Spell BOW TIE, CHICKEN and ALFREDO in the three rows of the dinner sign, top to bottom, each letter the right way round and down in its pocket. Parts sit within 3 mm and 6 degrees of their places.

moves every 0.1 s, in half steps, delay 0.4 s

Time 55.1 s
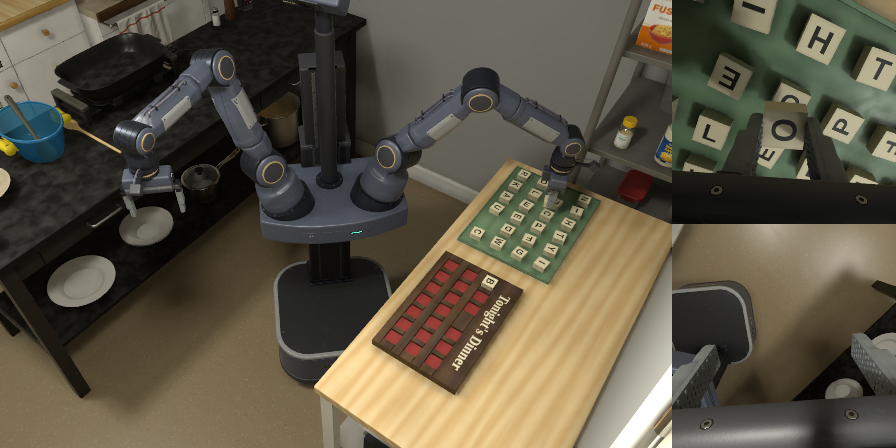C545 R384763521500600500401500488110e418704592 L655817578500600500473500404033e588717583

L418498400499454502500
L418500397499454502500e455498456
L418500397498454499500
L420498401498454499500
L420498401499454502500
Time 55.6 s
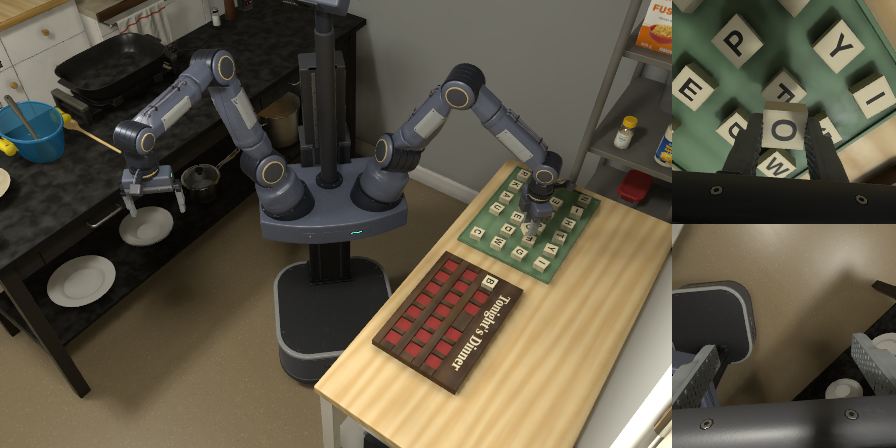C545 R384763521500600500401500488110e418704592 L630817548500600501520501402033e574712576

L422500402499454502500
L424502406500456500500
L433510419498462499500
L447520437497470501500
L469526462497482501500
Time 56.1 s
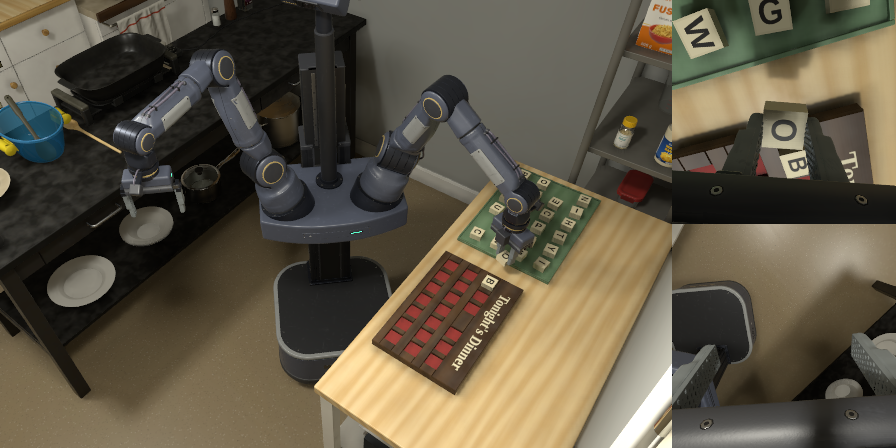C545 R384763521500600500401500488110e418704592 L608817520500600501559501420033e559714562

L484526481499492502500
L496514495
L500502500500498500500
hold
hold
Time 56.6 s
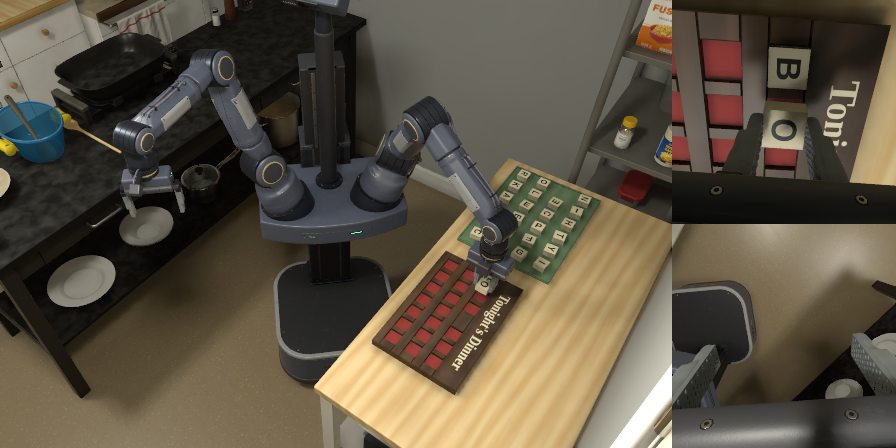C545 R384763521500600500401500488110e418704592 L594821503500600500579500438033e551719552

L502510504
L502520504500502500500
L502524504
L502520501
L499512502
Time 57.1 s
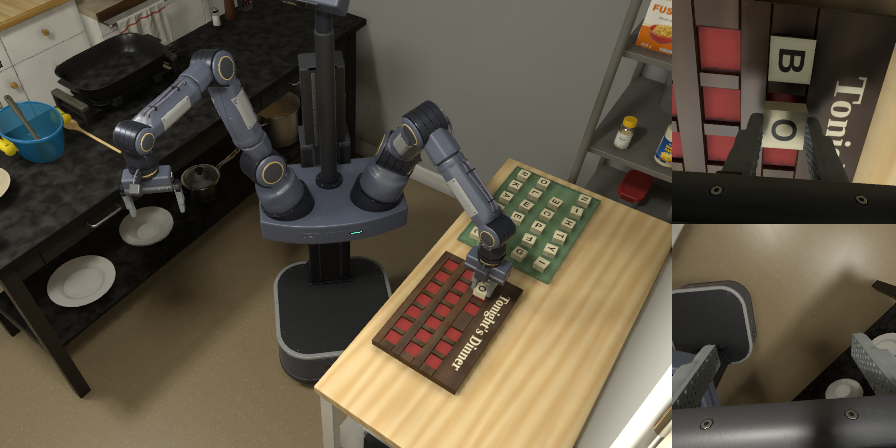C545 R384763521500600500401500488110e418704592 L593823502500600500580500440033e551720551

hold
hold
L501500503500500500521
hold
hold
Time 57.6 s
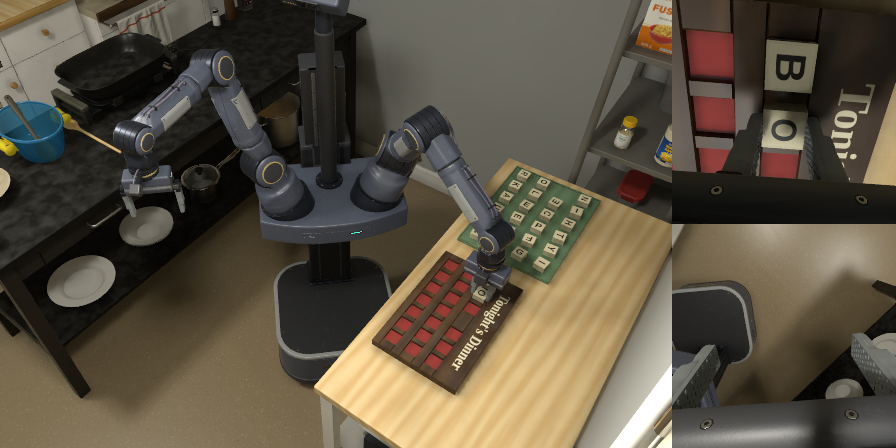C545 R384763521500600500401500488110e418704592 L593828502500600500579500439033e552722548

hold
hold
hold
hold
hold
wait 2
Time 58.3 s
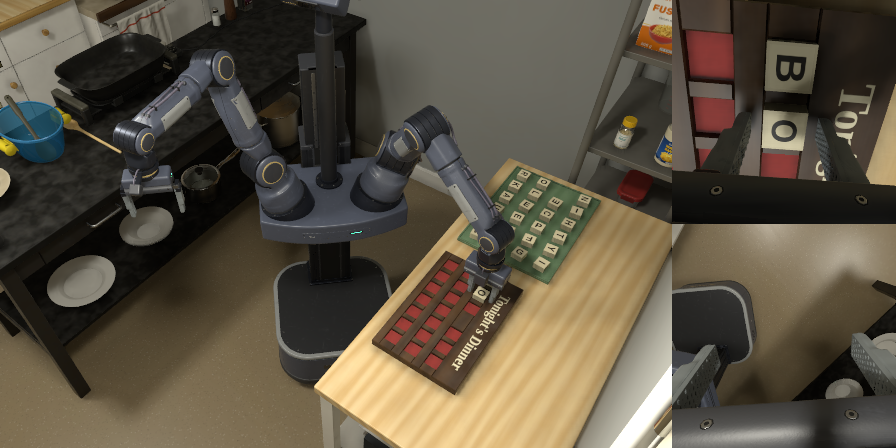C545 R384763521500600500401500488110e418704592 L593828502500600500579500439054e552722548

L501478503
L506458513
L519452549
L537458589500498500500
L547474614
L551492623500498500500
L551500623500496500500
L549502622
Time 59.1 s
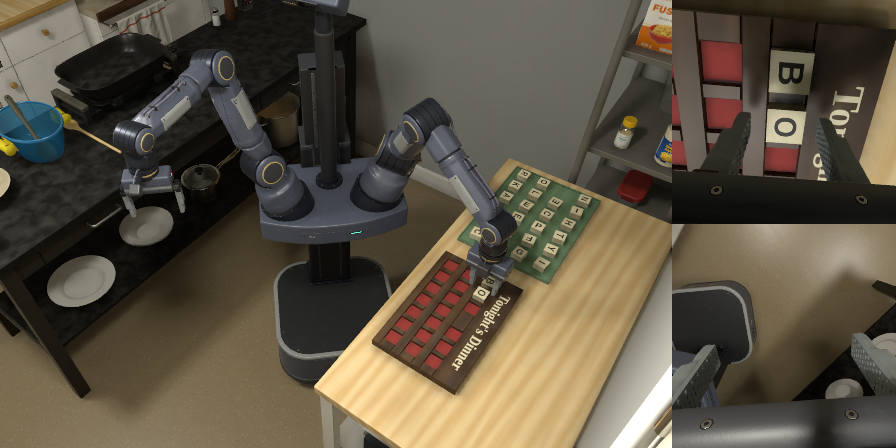C545 R384764521500600500401500488110e418704592 L595821507500600500579500439054e552717554

L544510604502498501500
L535518585
L522522556501498498500
L511522528
L504514512
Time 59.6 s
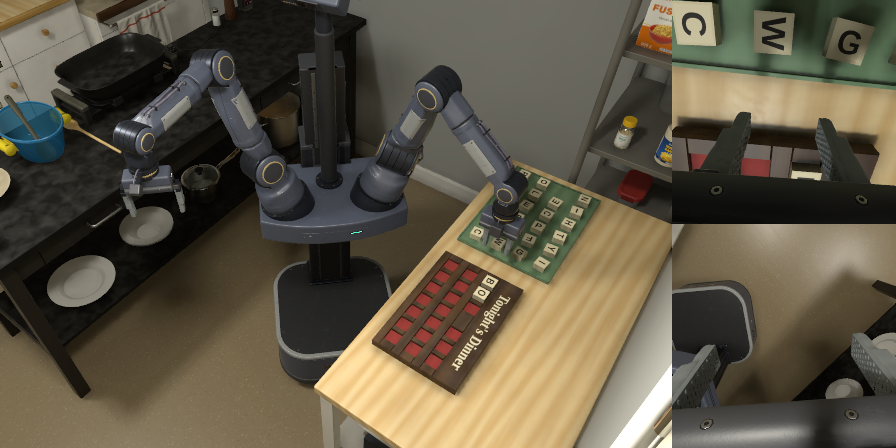C545 R384763521500600500401500488110e418704592 L609818538500600499581500441054e561708574

hold
hold
hold
L500518500
L502534501
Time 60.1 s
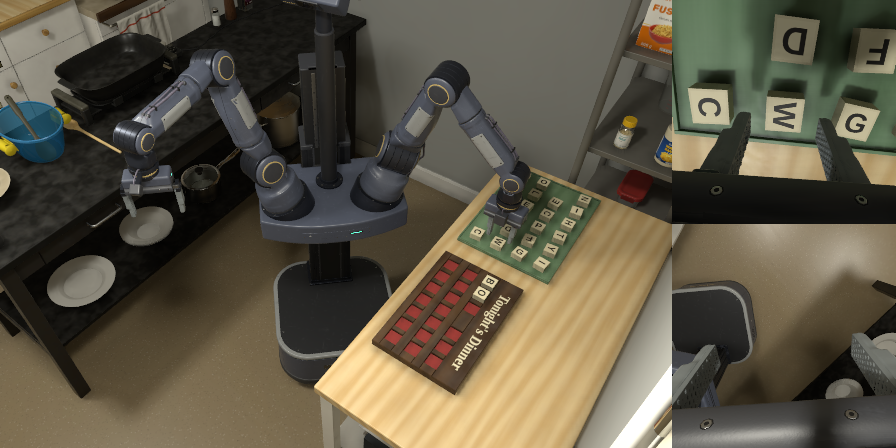C545 R384763521500600500401500488110e418704592 L614824551500600500581500442054e566709577

L501534503
L499522502
L499510502
L499502502
hold
hold
